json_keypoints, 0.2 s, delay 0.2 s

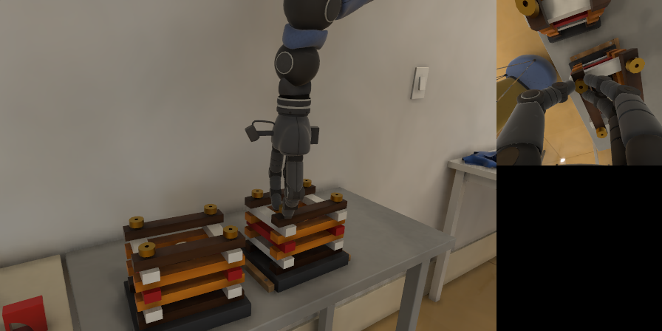R 614 -140 179, 1 1 -100, 74 -67 0, 12, tips 0 -18 176, 15 17 177, -15 16 177. Base. Camera 261 379 456, 63 -72 -31, -75 -66 2
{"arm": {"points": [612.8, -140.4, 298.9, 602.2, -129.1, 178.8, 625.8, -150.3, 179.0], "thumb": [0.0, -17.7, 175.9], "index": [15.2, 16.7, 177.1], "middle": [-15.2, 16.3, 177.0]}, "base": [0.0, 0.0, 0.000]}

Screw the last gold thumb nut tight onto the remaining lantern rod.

{"arm": {"points": [615.6, -140.3, 297.5, 615.9, -129.5, 177.6, 616.8, -149.5, 177.5], "thumb": [0.0, -6.7, 171.9], "index": [15.2, 6.8, 173.1], "middle": [-15.2, 10.3, 175.0]}}
